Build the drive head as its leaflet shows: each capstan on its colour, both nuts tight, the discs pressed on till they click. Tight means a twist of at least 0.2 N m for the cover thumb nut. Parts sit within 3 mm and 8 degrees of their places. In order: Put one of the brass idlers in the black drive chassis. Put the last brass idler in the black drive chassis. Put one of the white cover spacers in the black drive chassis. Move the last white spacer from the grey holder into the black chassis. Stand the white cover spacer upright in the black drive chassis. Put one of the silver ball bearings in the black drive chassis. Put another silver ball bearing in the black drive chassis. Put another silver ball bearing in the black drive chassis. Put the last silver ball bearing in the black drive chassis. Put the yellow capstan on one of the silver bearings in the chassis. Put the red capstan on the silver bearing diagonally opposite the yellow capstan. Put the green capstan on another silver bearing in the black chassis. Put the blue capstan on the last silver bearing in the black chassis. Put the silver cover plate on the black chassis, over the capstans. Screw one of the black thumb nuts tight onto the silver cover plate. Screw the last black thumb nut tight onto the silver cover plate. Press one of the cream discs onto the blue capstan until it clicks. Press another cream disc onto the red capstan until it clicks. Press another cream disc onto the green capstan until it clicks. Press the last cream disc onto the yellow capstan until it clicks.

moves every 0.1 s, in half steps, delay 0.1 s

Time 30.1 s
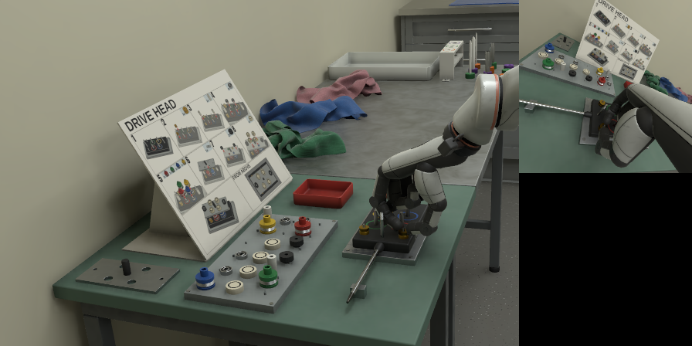C520 R552639532489599496430495571002t525549655i526580657m509564589r486561579l469559572e632532435

Rt500502499i500499499
R500498500t500499500i500501500
R500496500t500498500i500502500
R500488500t500497500i500503500
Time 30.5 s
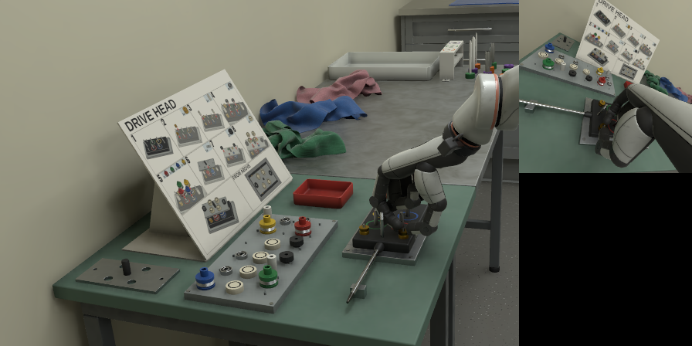C520 R552639532489599496430495571002t525549655i526580657m509564589r486561579l469559572e632532435

R500476500t500494500i499508500m500499505r500499502l500499502
R497462499i499509500m500497510r500497509l501497508
R492452498t500498500i499506500m500498512r500498506l500499506
R475452494m500500509r500496506l500499503
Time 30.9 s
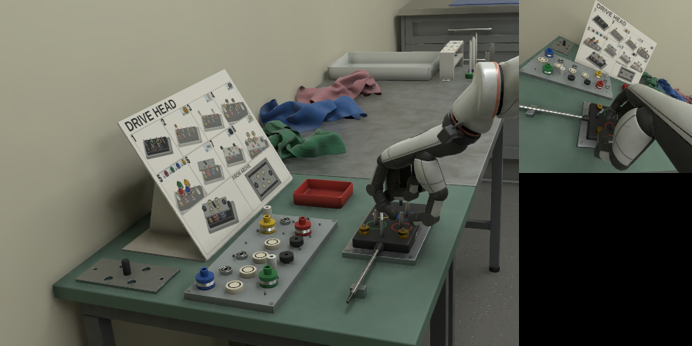C520 R551633532489599496430495571011t525543655i525589657m509561596r486559585l469557577e634532433

R456460490501500497500m500501506r500498505l501498504
R432478486501500494500
R413492482m500500503r500500503l501499504
R403500478502498496500r500501502l501500502
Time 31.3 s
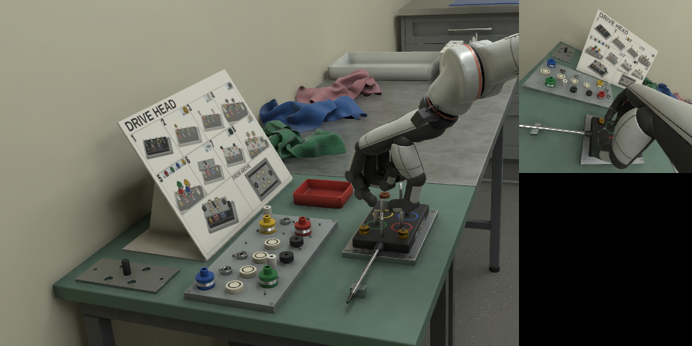C520 R540626529492600496430497571011t525543655i525590657m509562604r486556591l470555582e636532435

R400502476502498496500r500501502l500500502
R400508476502500496500
R401516477l500501501
R398524477502500499500
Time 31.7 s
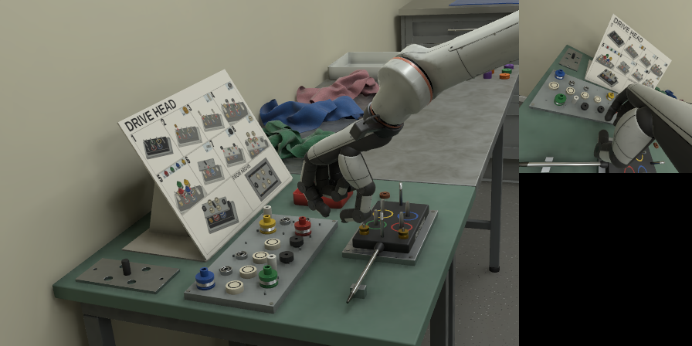C520 R519628525497600498430499571011t525543655i525590657m509562605r486557593l469555584e629530448

R401528477503500498500
R413530479503500498500
R427528482
R448522488500500500500
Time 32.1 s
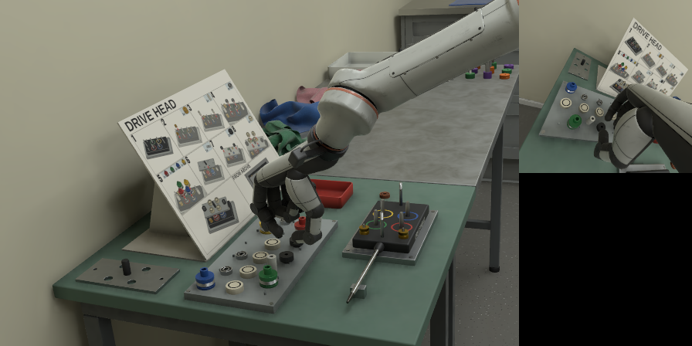C520 R499634520500600500430500571011t525543655i525590657m509562605r486557593l470556584e613529458

R470514493
R489506497
hold
hold
